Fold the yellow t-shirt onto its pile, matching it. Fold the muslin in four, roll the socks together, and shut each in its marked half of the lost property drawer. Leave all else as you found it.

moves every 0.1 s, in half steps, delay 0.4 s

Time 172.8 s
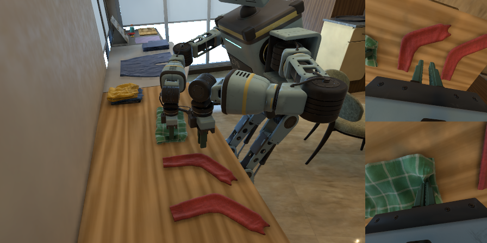C533 R483658460495600499510499400002e499585534 L515626405500600500524500403016e586568376

hold
hold
R500494500
R500484500
R500476500
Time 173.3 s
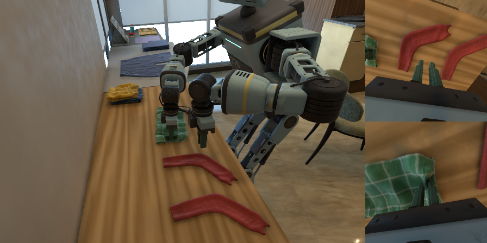C533 R483658460495600499510499400010e499585534 L515626405500600500524500403016e586568376

R500474500
R500482500
R500492500
hold
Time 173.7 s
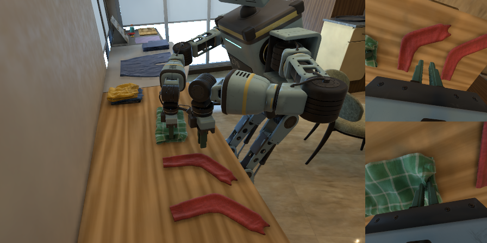C533 R483655460494600499510499400010e499583535 L515626405500600500524500403016e586568376

hold
R500500500500500500522
hold
hold
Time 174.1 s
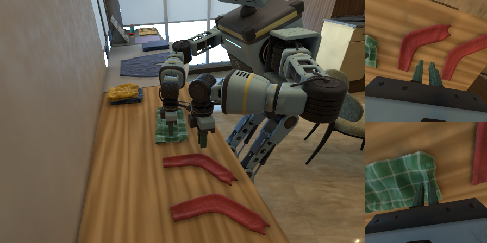C533 R483653460495600499510499400010e498582535 L515626405500600500524500403016e586568376

hold
hold
hold
R501500502
R502500506 B501502500
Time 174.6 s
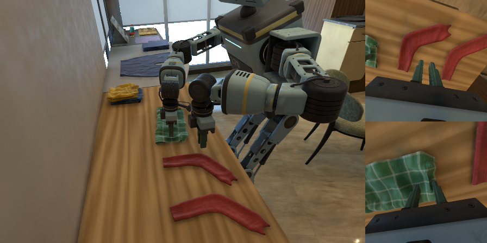C533 R483653460495600499510499400032e498582535 L515626405500600500524500403016e586568376

R502500510 B502504500
R503500512e490492513 B503507500
R504502516e488490518 B504509500
R506500521 B506510499
R508500525 B506511499
R504500526 B506512500
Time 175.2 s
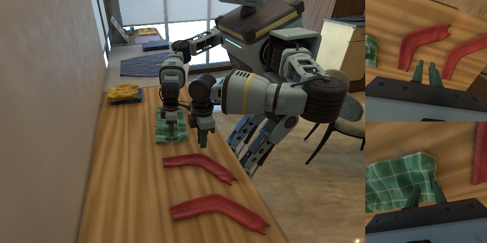C533 R483653460495600498510499400032e497582536 L515626404500600500524499403016e585568375

R507500528 B507513500
R509500529 B507514500
R507502528 B507514499
R508500527 B507513499
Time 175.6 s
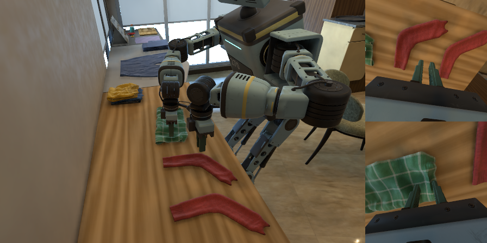C533 R483653460494600498510499400032e493580536 L513626399500600500523500403016e584568370

R508498527 B506512500
R505500524 B505511500
R506500521 B505510500
R505500517 B504508500
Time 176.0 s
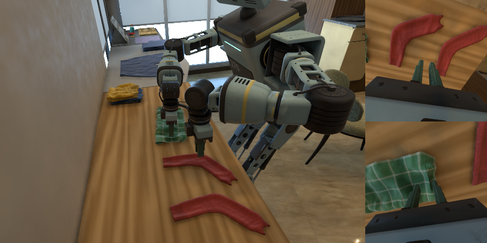C533 R483653460494600498509499400032e487579536 L511626392500600500523500403016e582568362

R503500512 B503506500
R504500509 B502504500
hold
hold
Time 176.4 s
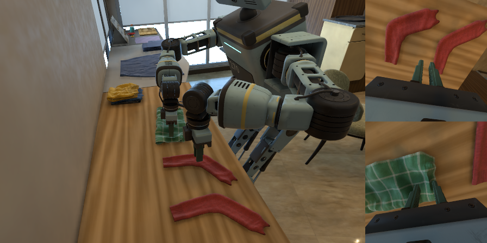C533 R483653460494600499509499400032e484579536 L510626387500600500523500403016e581568357

hold
R500504494502500499505
R501508487506500498500
R500516483509500494500
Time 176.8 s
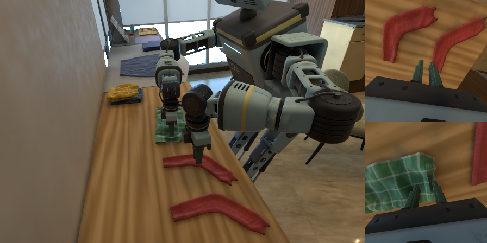C533 R483653460494600499509499400032e484579535 L510626385500600500523500403016e581568356

R500524483509500494500
R501524491507502495500
R501520497
R498512501
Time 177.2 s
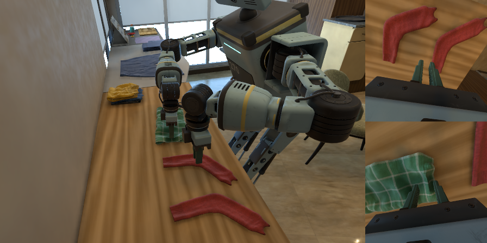C533 R483653458495600500509501400037e485579533 L510626386500600500523500403016e581568356

R500504500
hold
hold
hold
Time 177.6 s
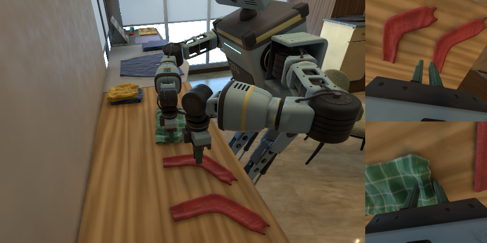C533 R483659456499600505509505401037e487583528 L510626385500600500523500403016e580568356

R498502501
R500506500
R500510500
R500510500
R500508500
hold
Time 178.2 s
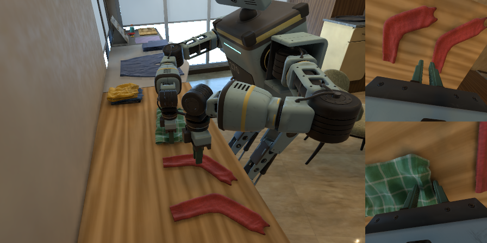C533 R483659456499600505509505401037e487584528 L510626385500600500523500403016e580568356

hold
hold
hold
hold
hold
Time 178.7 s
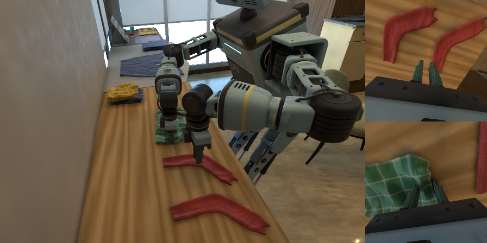C533 R483660456499600505509505400036e488584528 L510626386500600500523500403016e581568356

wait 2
R501508502502500499493
hold
R500508504503500501493
hold
R498506505503500501493
R498508505
R499508503502500499494
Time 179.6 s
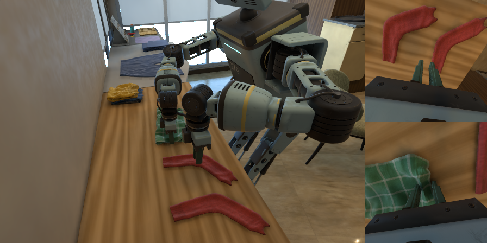C533 R483660456499600504509504400030e488584528 L510626385500600500523500403016e581568356

hold
R501508502500500500496
hold
hold
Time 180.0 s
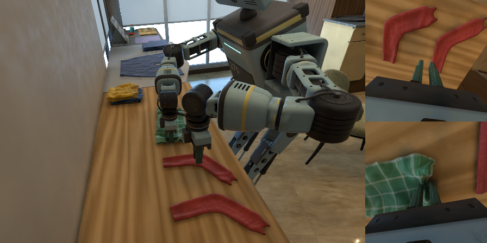C533 R483660456499600505509505400016e488584528 L510626385500600500523500403016e580568356

hold
R501508502502500499496
R501508502502500499504
hold
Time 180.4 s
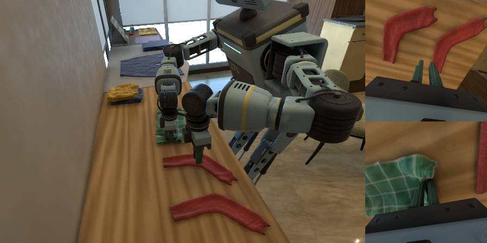C533 R483660456499600505509505401011e488584528 L510626385500600500523500403016e580568356

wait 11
R501508502500500500490
R501506502
R501504502
hold
hold
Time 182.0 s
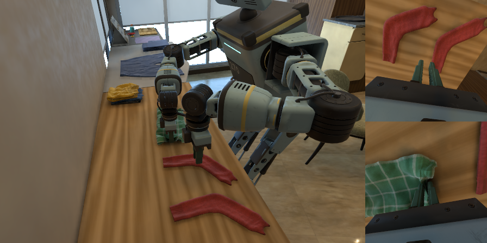C533 R483660456499600505509505401011e488584527 L510626385500600500523500403016e581568356

hold
R499504503
hold
hold
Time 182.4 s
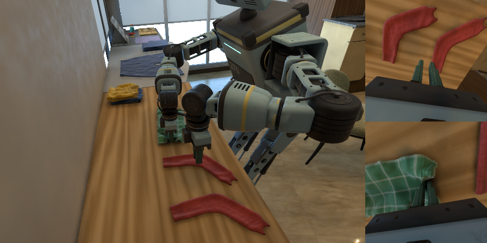C533 R483660456498600505509505401002e488584528 L510626385500600500523500403016e580568356

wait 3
R499496503494500502500
R500488504490500502500
R499478509486500503500
R499470513484500502500
R499468520485500500500
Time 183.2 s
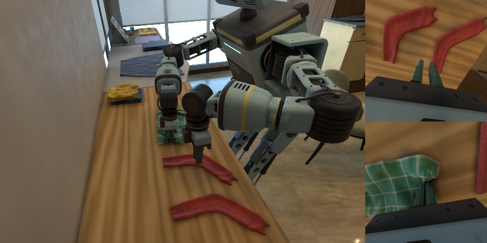C533 R483659456498600504509504400002e487584529 L510626385500600500523500403016e581568356

R498470522488500498500
R497472525490500497500
R498474527490500497500
R498474529490500497500
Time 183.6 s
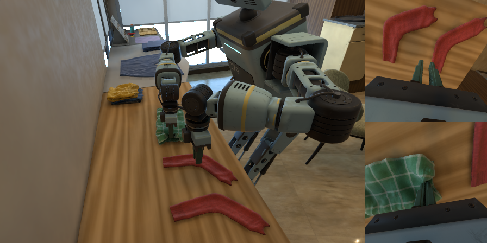C533 R483654459497600493509493401002e483581539 L510626385500600500523500403016e581568356

R498474527490500497500
R498480522e494486535
R500488515497500499500e496488523
R501494508497500499500
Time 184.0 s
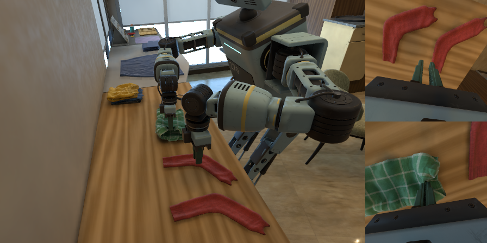C533 R482648465498599485509486401002e480579549 L510626385500600500523500403016e581568356

R501498502
hold
hold
R499506496503500501500
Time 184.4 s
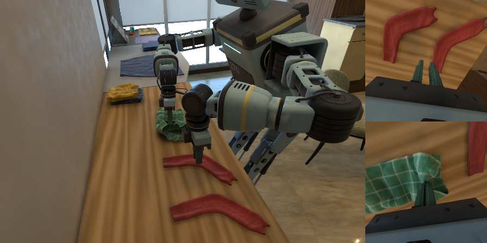C533 R482644468499598482509482402002e480577554 L510626385500600500523500403016e581568356

R499514492506500500500
R497524488510500498500
R499528486512500497500
R497530488514500499500
R497532488514498499500
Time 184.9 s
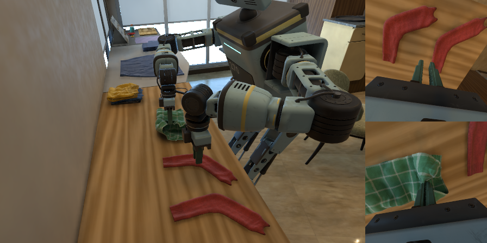C533 R482645468499598483509483402002e480577554 L510626385500600500523500403016e581568356

R500534489511500500500
R501534491509500501500
R500528496507500502500
R501520497505500502500
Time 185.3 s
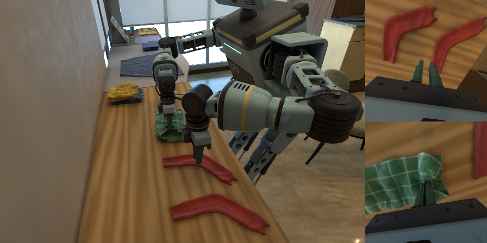C533 R481651465501600493509493401002e482581544 L510626385500600500523500403016e580568356

R500510500
hold
hold
hold
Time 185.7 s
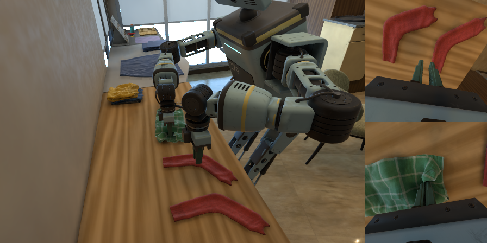C533 R481658464500600499509499400002e484584539 L510626385500600500523500403016e580568356

R500500500500500500510
R500500500500500500508
hold
hold
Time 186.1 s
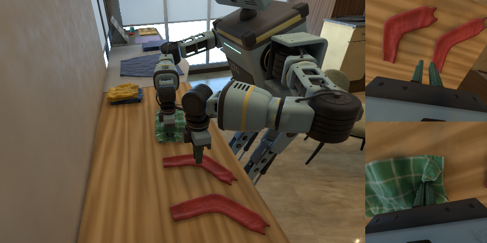C533 R481658464500600500509500400002e484584538 L510626385500600500523500403016e580568356

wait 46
R500494500
R500484500e497484499
R500474500
R500472500
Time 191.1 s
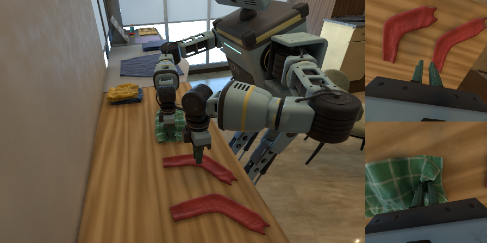C533 R481658464500600500509500400010e484584538 L510626385500600500523500403016e581568356

R500480500
R500490500
hold
hold
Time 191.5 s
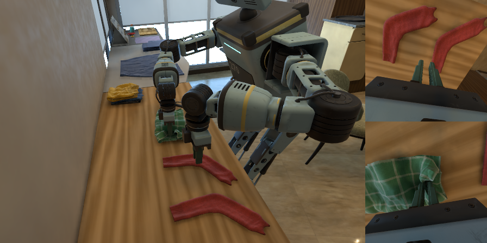C533 R482654464500600500509500400010e483581539 L510626385500600500523500403016e581568356

R490504491503496501534
R483508483504492500500
R490508485
hold
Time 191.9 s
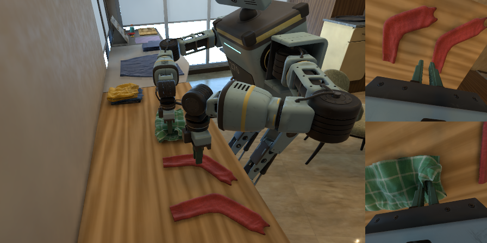C533 R482653464500600500509500400010e483580539 L510626385500600500523500403016e581568356

hold
hold
hold
hold
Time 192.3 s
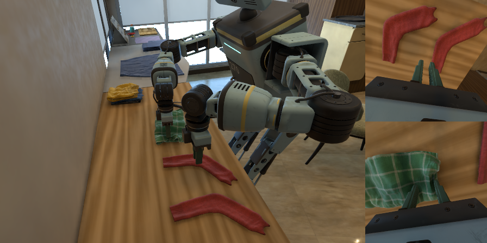C533 R479654461500600502512502401044e484581535 L510626385500600500523500403016e580568356

hold
R502518499
R503534497
R503528497
R499510498501498502500
hold
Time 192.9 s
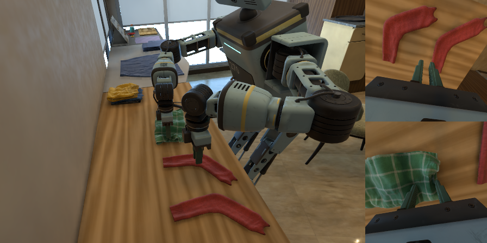C533 R479654461500600502512502401044e484581535 L510626385500600500523500403016e580568356

R501500502500500500500
hold
R500502500
R500506500
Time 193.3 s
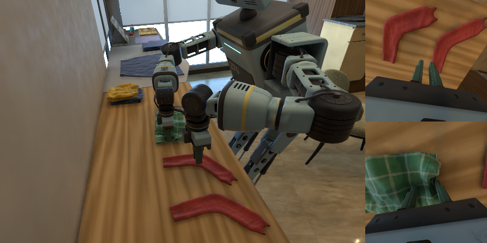C533 R480659460499600502513502401044e485584534 L510626385500600500523500403016e581568356

R500508500
R500508500
R500508500
hold
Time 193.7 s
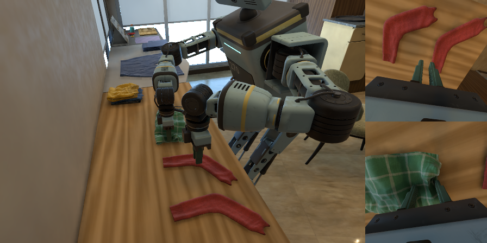C533 R480659461499600502513502401044e485584534 L510626385500600500523500403016e581568356

hold
hold
hold
hold
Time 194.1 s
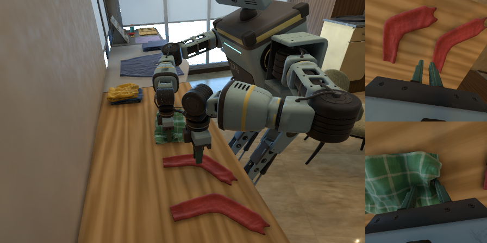C533 R480660461499600502513502401044e485584534 L510626386500600500523500403016e581568356

R500506500
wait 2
R500506500502500499490
R500506500502500499490
R501506502502500499490
R501506502502500499490
R501508502502500499490
R499508503500500500490
R499506503500500500490
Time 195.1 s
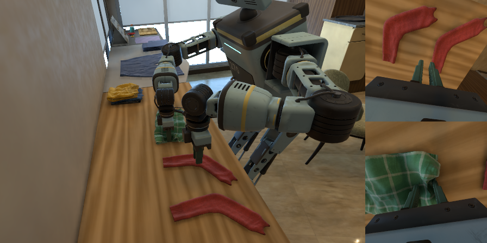C533 R480660460499600502513502401034e485584534 L510626385500600500523500403016e581568356

R500508504502500499493
R501508502502500499495
R501506502
R501506502500500500495
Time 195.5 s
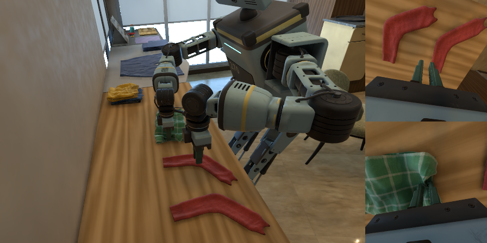C533 R480660460499600501513502401011e485584534 L510626385500600500523500403016e581568356

hold
R501508502
hold
hold
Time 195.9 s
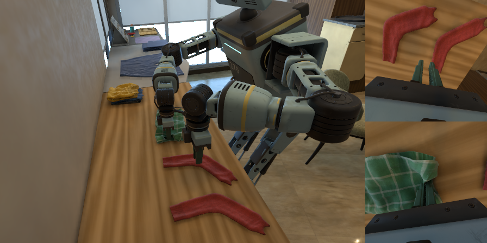C533 R480660460499600502513502401002e485584534 L510626385500600500523500403016e580568356

R501506502
hold
R501508502
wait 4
R501506502
hold
R501508502
hold
hold
hold
R501496502496502501500
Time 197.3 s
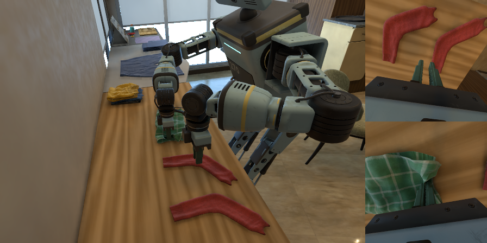C533 R480660460499600502513502401002e485585534 L510626385500600500523500403016e581568356

R501492504494506502500
R499482509491508504500
R501472513488506503500
R500468515489502500500
R498470516490500497500
R498476516493500498500
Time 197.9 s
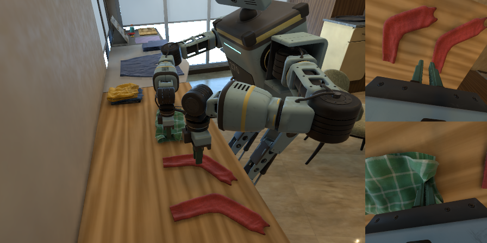C533 R480659461498600499511500401002e484584536 L510626385500600500523500403016e580568356

R501484513496500500500
hold
R500498500
hold
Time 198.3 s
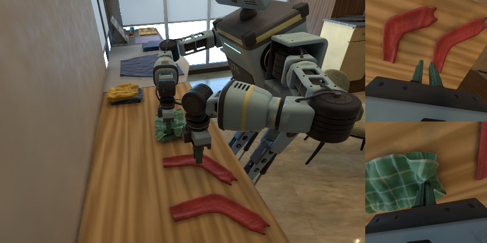C533 R479652464497600491509491401002e481581546 L510626385500600500523500403016e581568356

hold
R497508503501500497500
R498516505505498496500
R498526505511494496500
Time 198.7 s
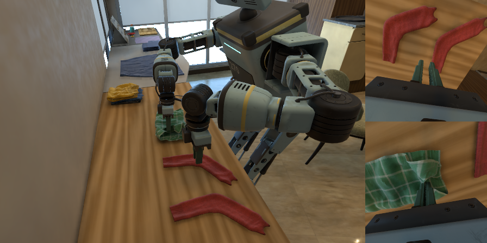C533 R480650465497599490509490401002e481580547 L510626385500600500523500403016e581568356

R497530503514494497500
R498528501510496498500
R501520502507500502500
R501512502
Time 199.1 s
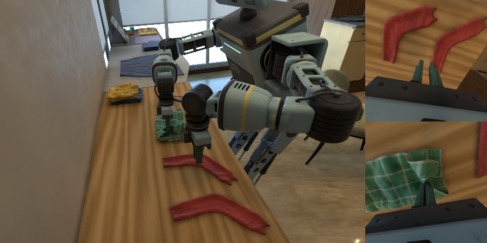C533 R479653466500600492510492401002e482582545 L510626385500600500523500403016e581568356

Re500494496
hold
hold
hold
